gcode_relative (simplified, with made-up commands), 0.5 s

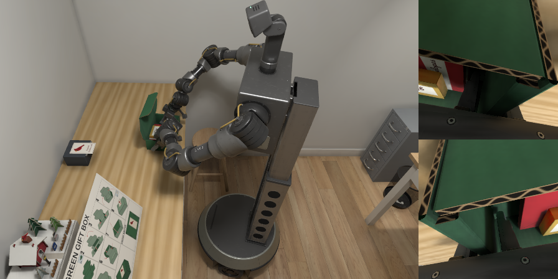R 594 -229 828, 55 8 -83, -14 99 0, 26. L 561 -8 827, 55 7 -84, -14 99 -1, 26. Base. Camera 69 969 1976, 13 -69 -71, -97 -24 5

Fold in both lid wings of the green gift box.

T1 G91 G1 X-0.6 Y0.4 Z21.5 A0.1 B-0.2 C0.1 S25.8
T2 G91 G1 X-0.2 Y-0.2 Z21.9
